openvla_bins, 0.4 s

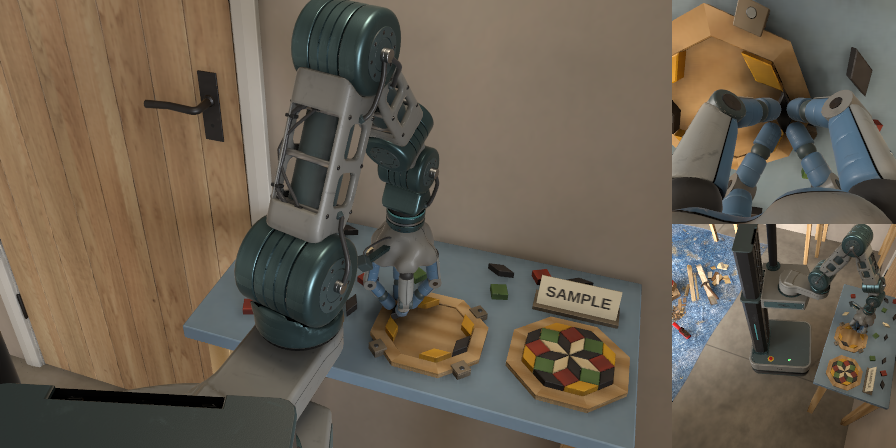R 108 126 1177, 1 81 58, -3 -58 81, 16, tips 0 -18 158, 18 0 158, 0 17 157, -18 0 157. Base. Camera 1626, -1 -81 -58

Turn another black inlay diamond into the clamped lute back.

127 118 123 128 128 128 30 128 126 128 130 128 128 128 129 128 126 128 128 128 128 128
